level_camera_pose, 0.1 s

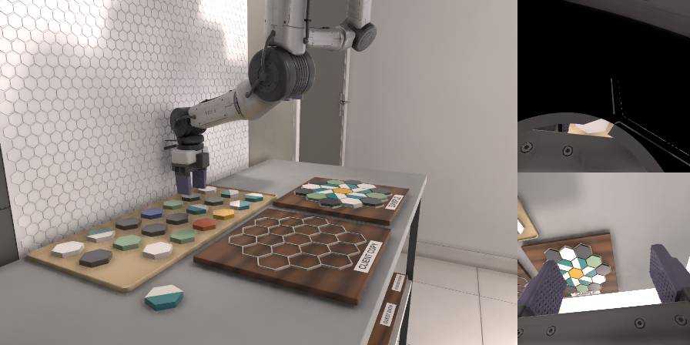R 100 44 1195, 0 100 0, 47 0 88, 94. L -178 270 963, 0 100 0, 43 0 90, 57. Base. Camera 309, 0 23 97, 100 0 0
R525511549500600500547500588094 L456568491500600500543500590057 B500500500

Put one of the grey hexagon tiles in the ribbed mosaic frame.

L456568491500600500542500591057
